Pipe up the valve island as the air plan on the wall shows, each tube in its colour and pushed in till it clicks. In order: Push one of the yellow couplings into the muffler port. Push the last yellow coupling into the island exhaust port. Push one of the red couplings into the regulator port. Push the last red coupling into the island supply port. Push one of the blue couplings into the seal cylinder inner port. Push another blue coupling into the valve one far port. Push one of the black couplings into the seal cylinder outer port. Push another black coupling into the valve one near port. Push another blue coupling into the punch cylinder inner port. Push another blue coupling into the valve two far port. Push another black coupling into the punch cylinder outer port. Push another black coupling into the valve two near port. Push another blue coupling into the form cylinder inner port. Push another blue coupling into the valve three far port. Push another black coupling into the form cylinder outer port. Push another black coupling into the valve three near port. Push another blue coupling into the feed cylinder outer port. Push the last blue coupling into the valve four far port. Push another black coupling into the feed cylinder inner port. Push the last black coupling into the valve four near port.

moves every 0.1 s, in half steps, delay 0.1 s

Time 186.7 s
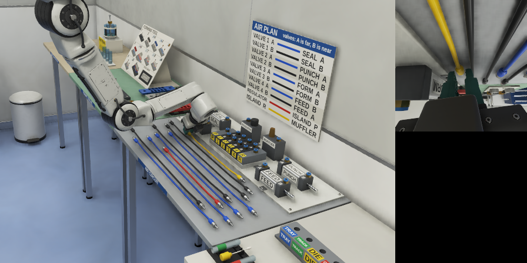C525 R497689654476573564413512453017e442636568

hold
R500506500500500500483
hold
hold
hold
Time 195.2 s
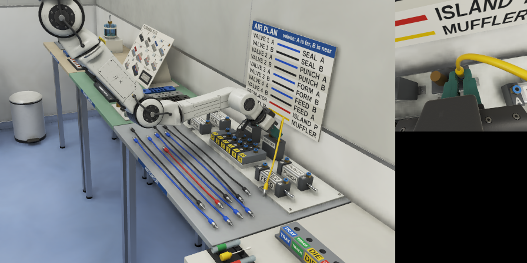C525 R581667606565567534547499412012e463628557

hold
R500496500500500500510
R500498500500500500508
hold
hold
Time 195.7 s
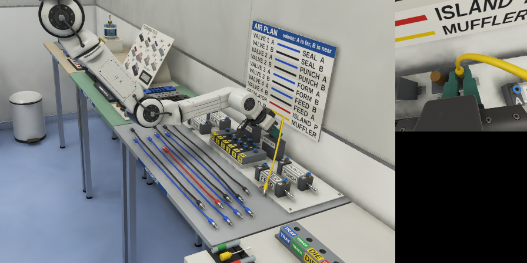C525 R581667606565567534547499412015e464628557

hold
hold
hold
hold
hold
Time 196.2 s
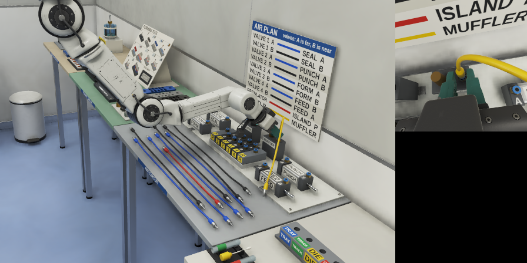C525 R581667606565567534547499412020e464628557

hold
hold
hold
hold
hold
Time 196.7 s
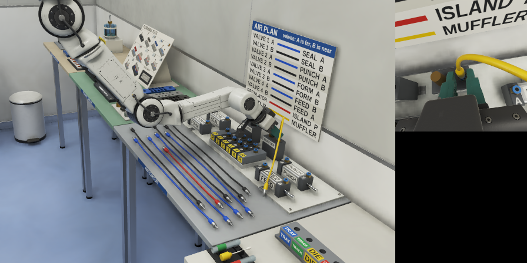C525 R581667606565567534547499412020e464628557

hold
hold
hold
hold
hold
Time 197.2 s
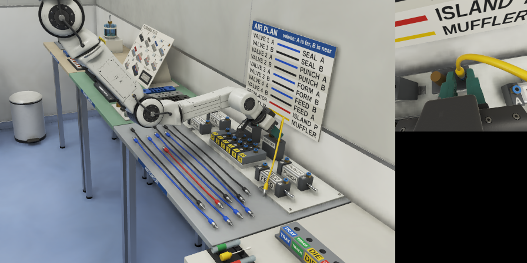C525 R581667606565567534547499412020e464628557

hold
hold
hold
hold
hold
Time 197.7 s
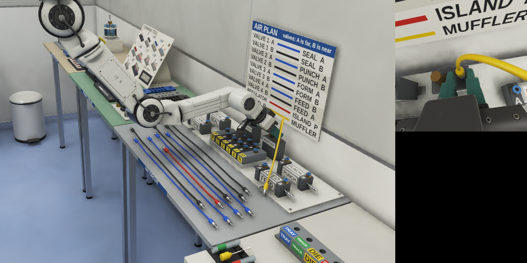C525 R581667606565567534547499412020e464628557

hold
hold
hold
hold
hold
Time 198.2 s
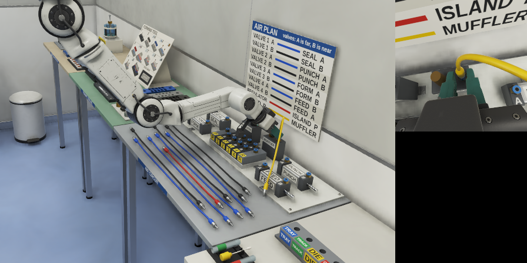C525 R581667606565567534547499412020e464628557

hold
hold
hold
hold
hold
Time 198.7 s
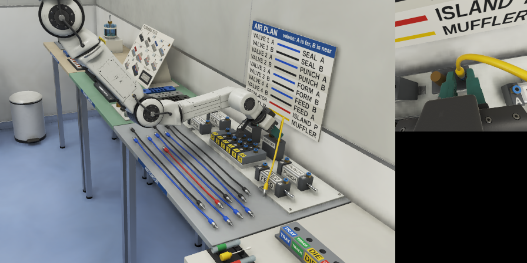C525 R581667606565567534547499412020e464628557

hold
R483488491
R461476478
R436470462500498500500
R417468451498496502500
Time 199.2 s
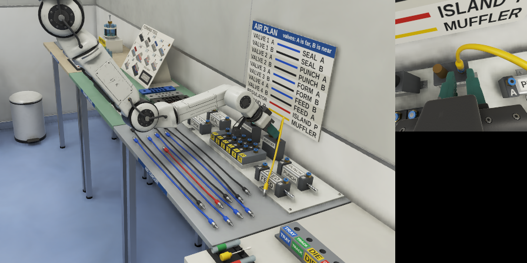C525 R574663601565567535548499412020e456633553

R403468442496496504500
R400470436496494506500
R400476430494492506500
R403480422492490508500
R409484414489486509500
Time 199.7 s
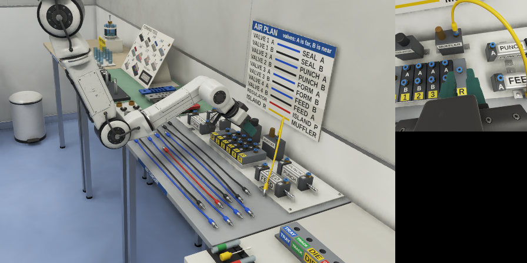C525 R548655584560572535553497415020e436643546

R420488405487482513500
R444496392483476519500
R473506386479470523500
R516520393474464525500
R552534405474464525500
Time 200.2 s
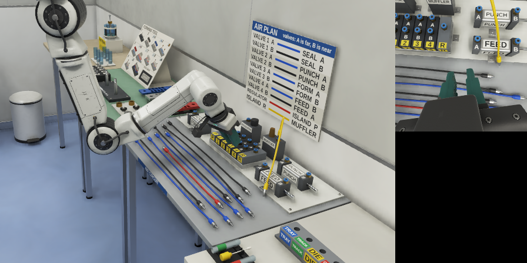C525 R537656557539586534572494431020e438643540

R579544425476466525500e618450471
R588550441477468523500e618440469
R581550457479472519500
R568548472481476515500
R547540485485482511500
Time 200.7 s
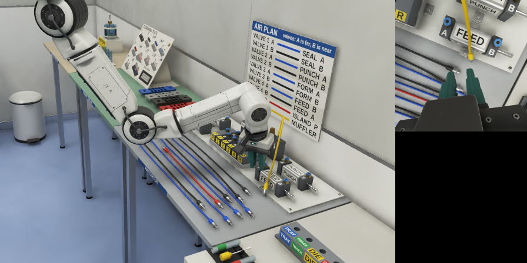C525 R556668543515596525588498453020e462631535

R528532494489488509500
R512520501494492504500
hold
R500500500
hold
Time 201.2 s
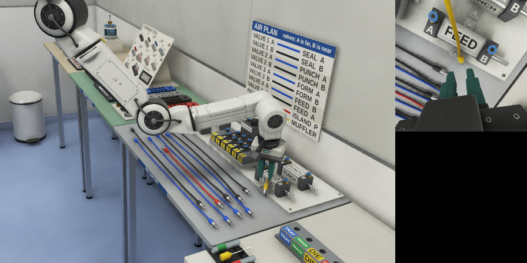C525 R561673541508598519592500461020e472623534

hold
R500508500500502500500
R498520498
R498534498498502502500
R500542498
R502540502
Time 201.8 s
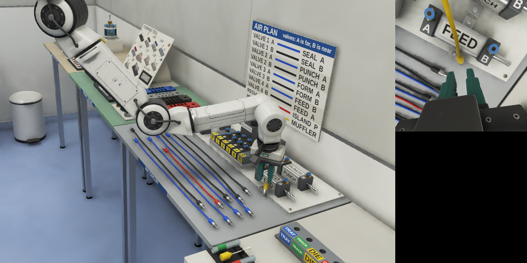C525 R561679541507598518591501459020e472623535

R504536506
R505530510
R505524510498500500500
R505514510
R503508510
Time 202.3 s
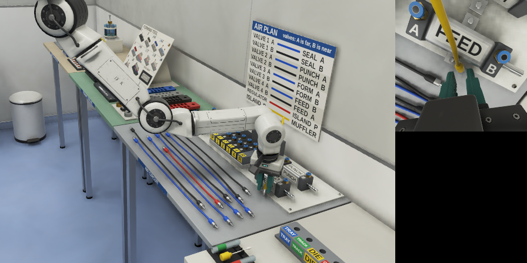C525 R562687543507598517591500459020e474622536

R502504506
R500502502
hold
R500500500500502500480
hold
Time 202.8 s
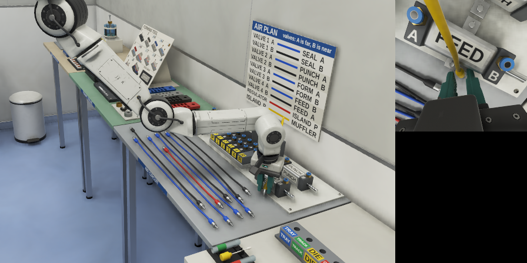C525 R563688544507598517591500459020e474622537

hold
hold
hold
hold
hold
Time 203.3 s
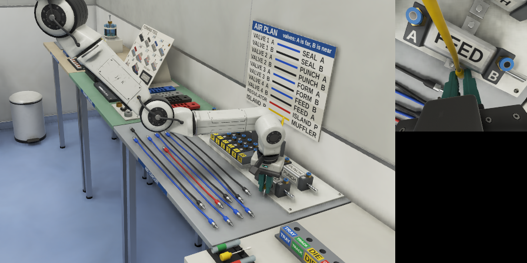C525 R563688544507598517591500459012e474622537

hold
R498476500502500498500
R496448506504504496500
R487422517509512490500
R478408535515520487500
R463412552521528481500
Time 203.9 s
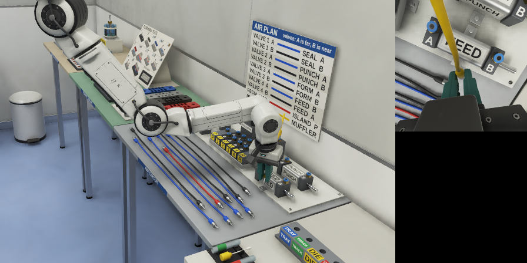C525 R560673548516596522587497451013e467628537

R452428565525534477500
R443452579528538476500
R443468585530538474500
R446486593530536474500
R458498598528536474500
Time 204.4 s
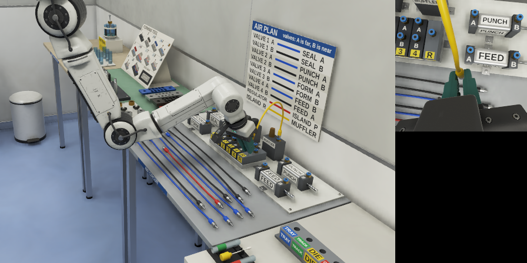C525 R548661566543584533568494427012e446640542

R496510604525532477500
R534516604521526481500
R559520586515518487500
R564522562508510492500
R556522537504504496500
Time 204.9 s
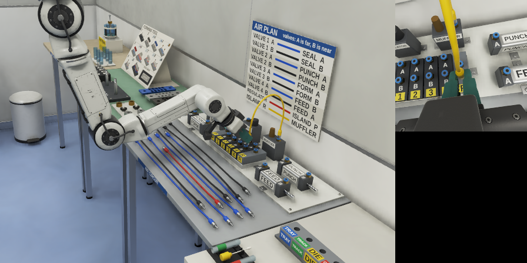C525 R553665590564569535548500412011e435643547

R539522522
R519514511
R508504502
hold
hold
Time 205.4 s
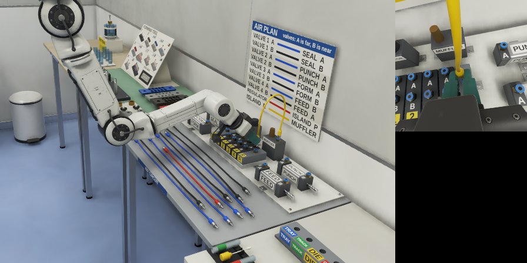C525 R560668594565568535547500412011e442641550

hold
R498506500
R498512498500500498500
R498514498
R500510498
R500508500
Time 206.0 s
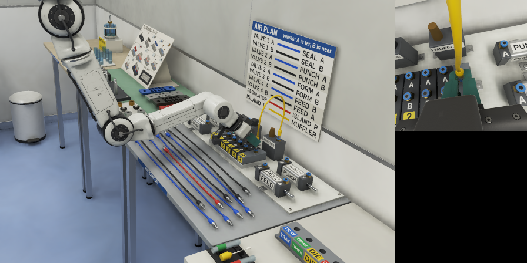C525 R560671594565567535547500412011e441641550

R500508500
R498508500500500502500
R500510500
hold
hold
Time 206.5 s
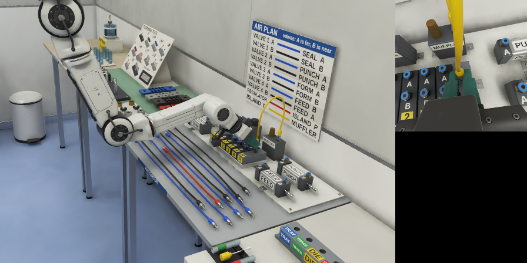C525 R559672594565568535547500412011e441641550

R498514498498500504500
R498520498498500506500
R496524498
R496526498496500506500
R496532498
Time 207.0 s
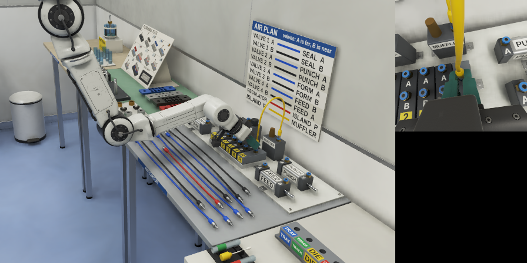C525 R559673594565568535548500412011e441641550

R494534498496500508500
R494538496
R494542496495502510500
R494542496
R492540496
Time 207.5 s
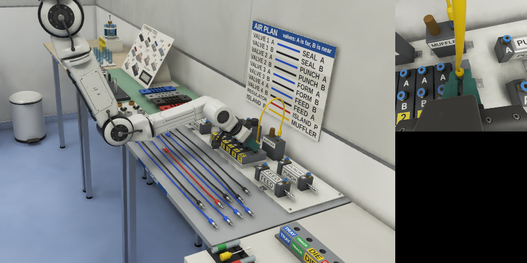C525 R560674594565568535547500412012e441641550

R492540496495500510500
hold
R494528498496500508500
R498516498498500506500
R498508500498500504500
R500500500500500502500
R500498500
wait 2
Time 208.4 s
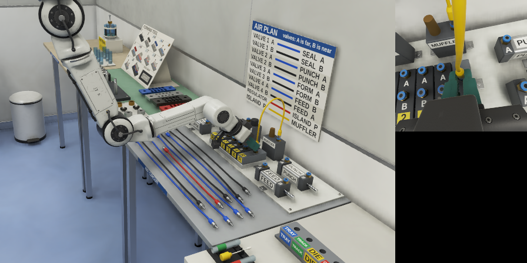C525 R560674594564568535547500412012e441641550

hold
R500496500
hold
hold
R500496500500500500510
R500498500500500500508
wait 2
R500498500
hold
